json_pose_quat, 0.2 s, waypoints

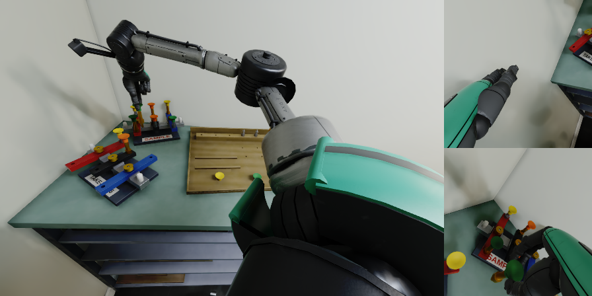R 647 -341 1087, 0 -1 -100, 86 -52 1, 27, tips 15 25 125, 24 66 126, 6 68 126, -10 42 56, -22 42 51. L 392 125 1190, 0 1 -100, -100 0 0, 29, tips 55 -104 74, 27 -143 97, 4 -154 102, -18 -145 97, -40 -120 88. Base. Head -55 31. Camera 111 -74 1304, 41 -70 -58, -81 -57 11
{"right": {"position": [0.647, -0.341, 1.087], "rotation": [0.005, 0.871, 0.491, -0.001], "gripper": 0.027, "thumb": [0.015, 0.025, 0.125], "index": [0.024, 0.066, 0.126], "middle": [0.006, 0.068, 0.126], "ring": [-0.010, 0.042, 0.056], "little": [-0.022, 0.042, 0.051]}, "left": {"position": [0.392, 0.125, 1.190], "rotation": [0.004, -0.708, 0.706, 0.003], "gripper": 0.029, "thumb": [0.055, -0.104, 0.074], "index": [0.027, -0.143, 0.097], "middle": [0.004, -0.154, 0.102], "ring": [-0.018, -0.145, 0.097], "little": [-0.040, -0.120, 0.088]}, "base": [0.000, 0.000, 0.000], "head": [-0.961, 0.550]}

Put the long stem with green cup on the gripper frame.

{"right": {"position": [0.660, -0.285, 1.096], "rotation": [0.004, 0.862, 0.506, 0.004], "gripper": 0.012, "thumb": [0.016, 0.038, 0.122], "index": [0.023, 0.061, 0.125], "middle": [0.006, 0.063, 0.124], "ring": [-0.010, 0.041, 0.057], "little": [-0.021, 0.041, 0.052]}, "left": {"position": [0.392, 0.126, 1.190], "index": [0.027, -0.143, 0.098], "middle": [0.004, -0.153, 0.103], "little": [-0.040, -0.123, 0.085]}}
